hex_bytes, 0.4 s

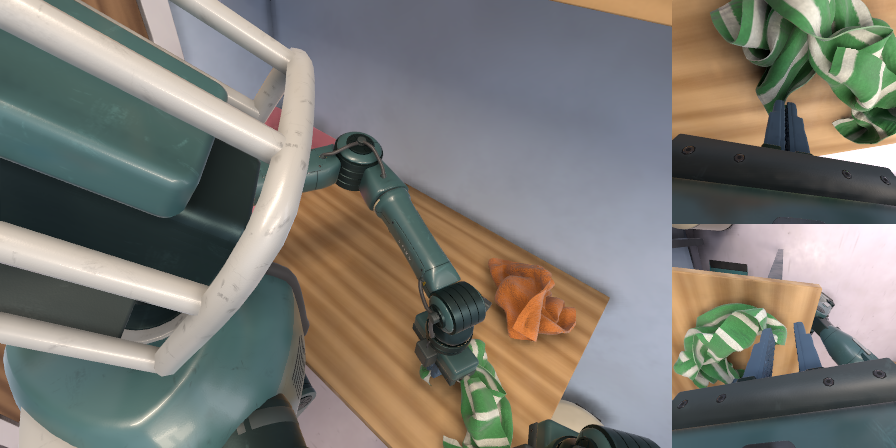R 263 614 85, -9 99 7, -41 3 -91, 24. L 193 657 264, 7 100 -2, 40 -4 -92, 2. Base. Camera 1475, 1 72 69, 100 -2 0

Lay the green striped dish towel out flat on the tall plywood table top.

6687288BC77E8D280AC7674C68277471689B8CAFFF800800800
